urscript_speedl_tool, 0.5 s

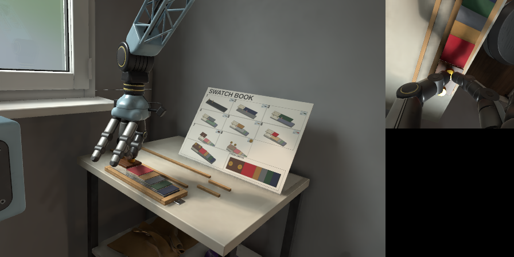R -163 278 775, 0 100 0, -36 0 -93, 1, tips 0 -11 176, 30 125 157, 0 13 178, -30 125 157. Camera 1158, 2 24 97, 100 -9 0

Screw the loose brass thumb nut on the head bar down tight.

speedl(in_tool([-0.002, 0.000, 0.002, 0.00, 0.00, 1.65]), a=5)
rq_move(255)
set_thumb([0.000, 0.037, -0.023])
set_index([0.000, -0.027, 0.022])
set_middle([0.000, -0.071, -0.040])
set_ring([0.000, -0.020, 0.019])
